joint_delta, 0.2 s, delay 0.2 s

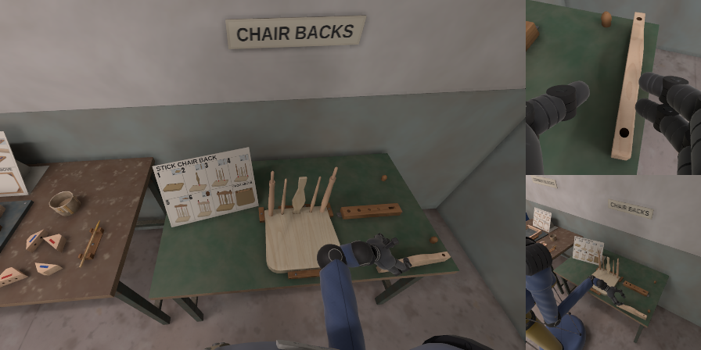R joints -12 -2 1 111 80 -37 79, 490 -526 108, 22 -78 -59, -96 -26 -2, 50, tips 0 -37 176, 15 36 178, -15 35 178. Torso joints 904. Base. Camera 131 -7 998, 66 -2 -75, -3 -100 0

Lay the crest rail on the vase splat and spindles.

R498488525497471504502499t500502499i500499499m500498499 B500500500
